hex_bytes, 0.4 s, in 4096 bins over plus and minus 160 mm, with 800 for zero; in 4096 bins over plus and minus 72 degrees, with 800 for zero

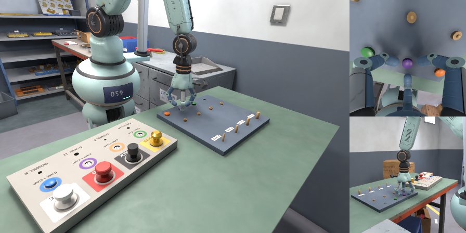R 42 355 743, 0 100 -1, -85 0 -53, 39, tips 0 -27 133, 24 14 132, -24 14 133. Base. Camera 383, 2 47 88, 100 -4 0

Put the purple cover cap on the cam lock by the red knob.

7FE7FE876800800800D0380081A8007CD7E68008337D8800800800800
